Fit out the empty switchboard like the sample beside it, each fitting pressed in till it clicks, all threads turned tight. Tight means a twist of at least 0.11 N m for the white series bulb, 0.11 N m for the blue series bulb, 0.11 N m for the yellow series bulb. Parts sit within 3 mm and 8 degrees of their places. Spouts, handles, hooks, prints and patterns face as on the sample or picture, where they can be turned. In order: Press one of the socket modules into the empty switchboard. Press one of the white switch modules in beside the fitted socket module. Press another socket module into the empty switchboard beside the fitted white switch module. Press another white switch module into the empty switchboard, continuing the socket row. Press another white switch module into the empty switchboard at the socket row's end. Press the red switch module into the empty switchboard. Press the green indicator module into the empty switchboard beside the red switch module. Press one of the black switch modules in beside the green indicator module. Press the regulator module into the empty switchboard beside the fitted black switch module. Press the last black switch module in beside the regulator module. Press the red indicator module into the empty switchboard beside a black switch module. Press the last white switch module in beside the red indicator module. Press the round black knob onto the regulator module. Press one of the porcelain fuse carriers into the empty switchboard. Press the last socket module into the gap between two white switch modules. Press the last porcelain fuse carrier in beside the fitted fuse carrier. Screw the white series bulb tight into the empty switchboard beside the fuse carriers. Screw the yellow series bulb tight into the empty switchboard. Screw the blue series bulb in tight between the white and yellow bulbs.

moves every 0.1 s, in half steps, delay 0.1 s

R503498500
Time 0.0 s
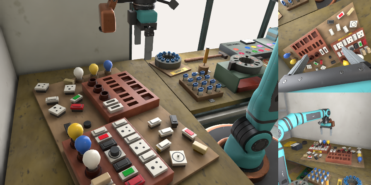C534 R506571416500600500527500404110

B501505500
B505517500
B509533500
B512545500
B513549500
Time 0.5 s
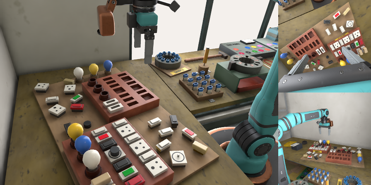C534 R506572407500600500527500404110

B512546501
B509537501
B506523500
hold
hold
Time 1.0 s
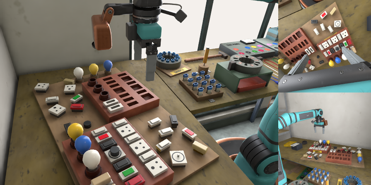C534 R507571386500600500527500404110

hold
hold
hold
hold
hold
R488506506500496500460
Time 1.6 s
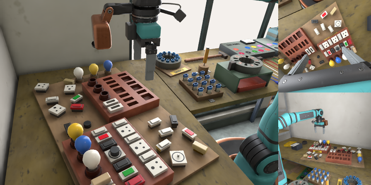C534 R506572387500600500527500404110

R473518512500492500460
R448532520500486500460
R433544527500480500476
R416554533500474500500
R405560537499472502500
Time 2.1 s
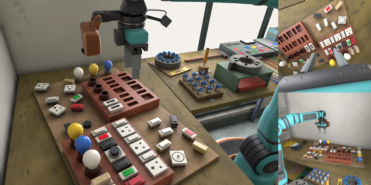C534 R497578391500600500536500407058

R397566541499470502500
R395568543500470503500
R395568543502470501500
R397566541502470501500
R395566540500468500500
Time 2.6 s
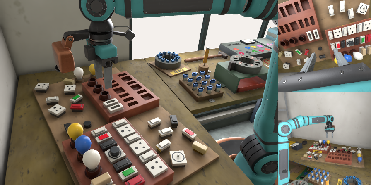C534 R472594400500600500557500418058

R395568540500468500500
R395568540500470500500
R397568541502470501500
R397566541500470503500
R397566541500470503500
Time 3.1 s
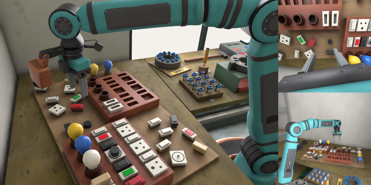C534 R451607408501600500573500432058

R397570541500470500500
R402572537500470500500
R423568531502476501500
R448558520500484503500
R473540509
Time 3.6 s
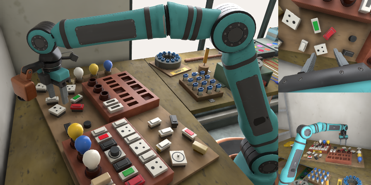C534 R430624416500600500586500450058

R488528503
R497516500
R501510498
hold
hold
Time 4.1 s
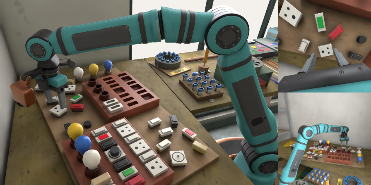C534 R428628417500600500587500451058

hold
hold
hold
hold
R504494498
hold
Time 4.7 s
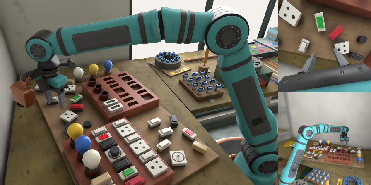C534 R428629417500600500587500451058

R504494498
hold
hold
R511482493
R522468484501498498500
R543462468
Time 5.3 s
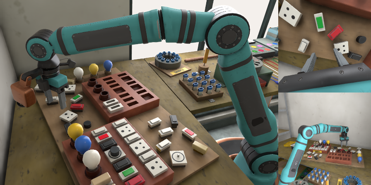C534 R428628416500600500587500451058

R560472456
R564494454500500500500
R555514462
R535524474
R518524486
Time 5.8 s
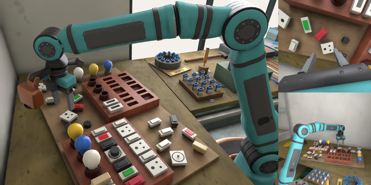C534 R439624409500600500587500451058

R507514495
R503508500
hold
R503500500
hold
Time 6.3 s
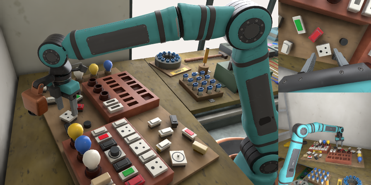C534 R441628407500600500587500451058

hold
R502506501
R500516503
R500526503
R502528501
R502522501
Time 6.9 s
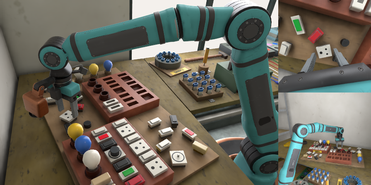C534 R441632408500600500587500451058

R503514500
hold
R501500498
hold
R501496498500500500478
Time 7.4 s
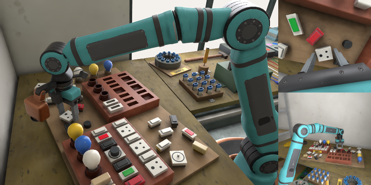C534 R441635408500600500587500451058

hold
hold
hold
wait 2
R503478500
R504458501
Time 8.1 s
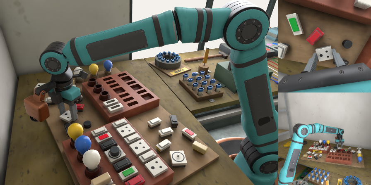C534 R441635408501600500587500451047

R521432506499492502500
R542418515499482502500
R577424528500468500500
R606440540500456500500
R625456545500448500500
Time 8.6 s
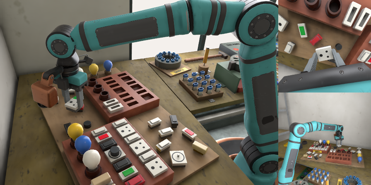C534 R449621411500600500593500462047

R631464550500444500500
R633468548501442498500
R631470550501442498500
R633470551501444498500
R633468551501444498500
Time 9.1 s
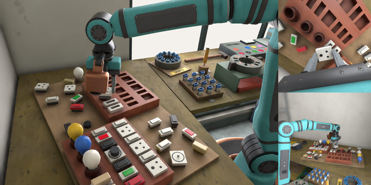C534 R477614422500600500600500504047

R634468549501444498500
R633472548501444498500
R630488548500444500500
R621510547500448500500
R587538532501464498500
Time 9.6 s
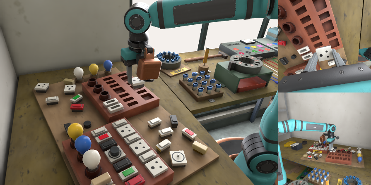C534 R505609433499600499589501545047

R549558518501480498500
R518556506
R506540502
R503520500
R503510500
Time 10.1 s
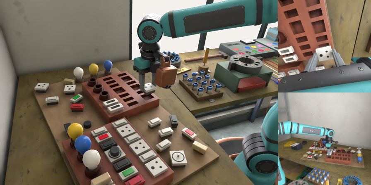C534 R513619436500600500583500556047

hold
hold
hold
R500508500
R499520502
R499522502
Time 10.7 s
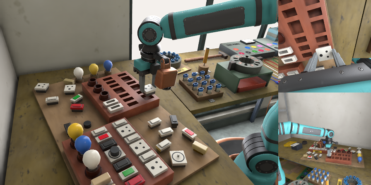C534 R513621436500600500583500556047

R500516500
R501512498
R501510498
hold
R503502500
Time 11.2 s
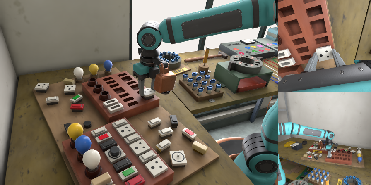C534 R513625436500600500583500556047

hold
hold
hold
R501510498
R503522500
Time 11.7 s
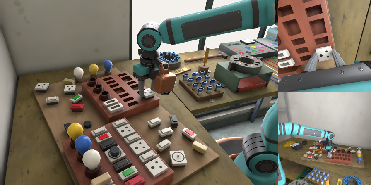C534 R513626436500600500583500556047

R503530500
R503528500
R503524500
R502526501
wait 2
R502512501
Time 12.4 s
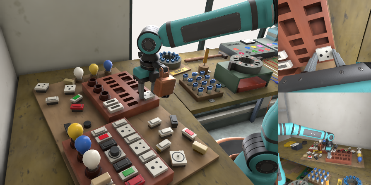C534 R513628436500600500583500556047

R502498501
R503496500
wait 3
R502494501500498500510
R502494501500498500508
hold
hold
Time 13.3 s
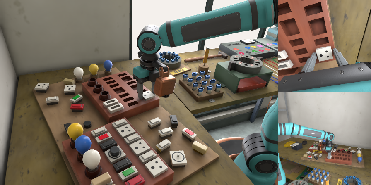C534 R513628436500600500583500556057

hold
hold
R501484498
R503472492
R511466457
R517472420
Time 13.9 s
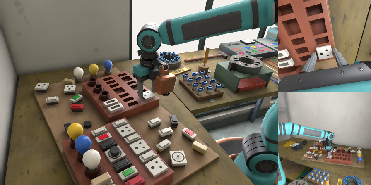C534 R513625436500600500583500556055

R523482393
R524492392500500500503
R523500393
R522506398497498500500
R518516412
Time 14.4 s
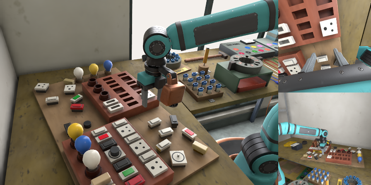C534 R517623415500600501583500556058

R515524433
R511526457
R506524479500500500500
R503516492
R501510498
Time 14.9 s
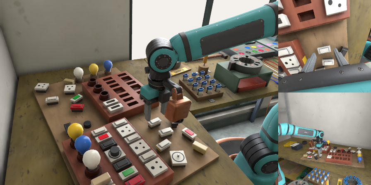C534 R520628403500600500582500557058

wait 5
R502498501
hold
hold
R502508501
R500518500500502500500
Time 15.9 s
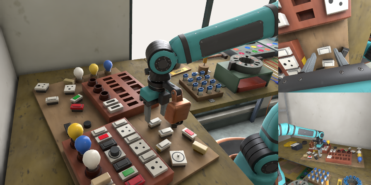C534 R519629403500600500582500557058

R500526500
R501528498
R501524498
R503514500
R502506501
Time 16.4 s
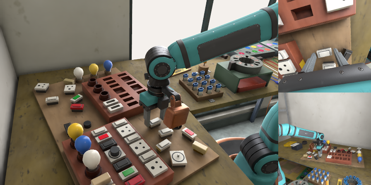C534 R519634403500600500583500556058

hold
hold
R501498498500500500478
hold
hold
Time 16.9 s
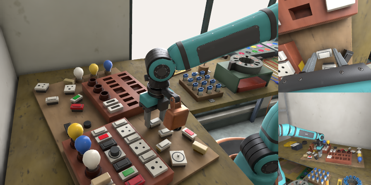C534 R519635403500600500583500556047

hold
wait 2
R502480501
R501462506
R496444525
R489438550
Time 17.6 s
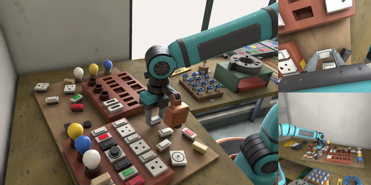C534 R519631404500600500583500556047

R479440582
R470446606500502500500
R466452621
R466458628
R467468629
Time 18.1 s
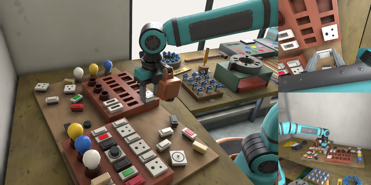C534 R513619426500600499583500556047

R468482625
R475510597
R483530563
R492538529
R500530510
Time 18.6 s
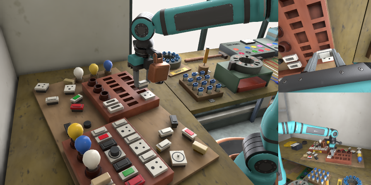C534 R507621445500600500583500556047

R502518501
R503510500
hold
hold
hold
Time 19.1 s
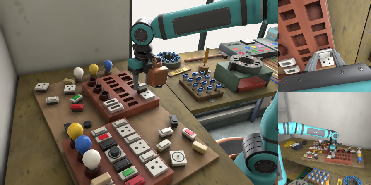C534 R507624445500600500583500556047

hold
hold
hold
R502498497
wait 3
R501500498
R501504498
R501508498
R501510498
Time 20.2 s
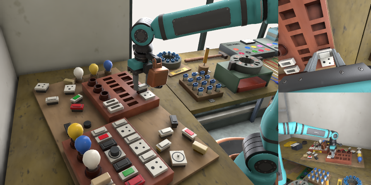C534 R507624445500600500583500556047

hold
R503502500
hold
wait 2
R503512500
R503524500
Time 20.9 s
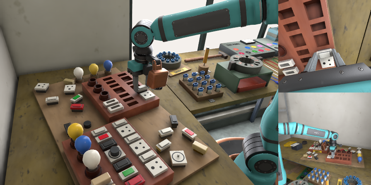C534 R507626445500600500583500556047

R501532498
R501532498
R501532498
R501526498
hold
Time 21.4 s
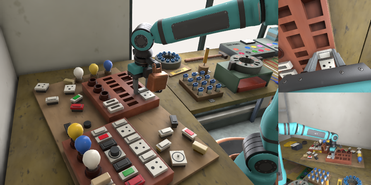C534 R507629445500600500583500556047

hold
R503512500
R503500500
R503496500
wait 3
R501496498500500500510
R501496498500500500508
hold
hold
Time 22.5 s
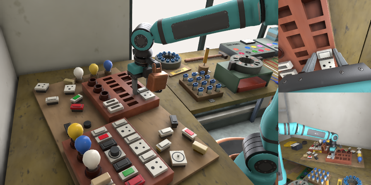C534 R507629445500600500583500556055

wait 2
R503480500
R497462500
R475446503500506500500
R442446506500510500500
R406462510500516500500
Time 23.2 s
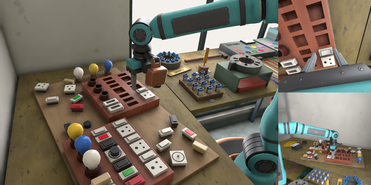C534 R505623445500600500584500554055

R380480513500518500503
R366494515500520500500
R360498517502522501500
R358498516500522503500
R361498515500522503500
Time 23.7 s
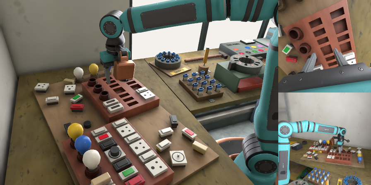C534 R478619448501600500591499542058

R361500515500522503500
R361500515502522501500
R359500514500522500500
R359500514500522500500
R359500514500522503500
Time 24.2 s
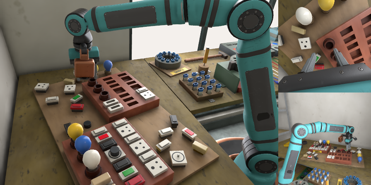C534 R444620451501600500597499524058

R361498515500522503500
R361498515500522503500
R361500515502522501500
R361506515500522500500
R368512513500520500500
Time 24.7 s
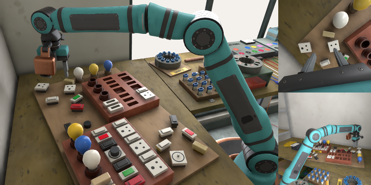C534 R416620454501600500600499509058

R395526511499516502500
R430536508500510503500
R466534504500506503500
R486526502
R497516500
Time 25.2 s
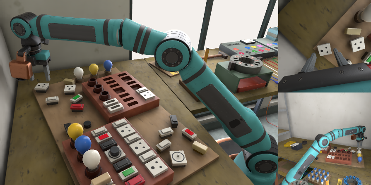C534 R398627456500600500600500499058

R500510500
hold
hold
hold
R505506497
R507514495
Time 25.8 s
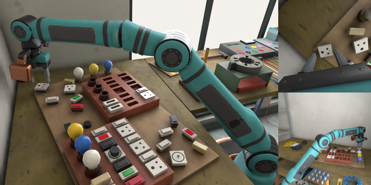C534 R397629457500600500600500499058

R507524495
R504526498
R503522500
R503512500
hold
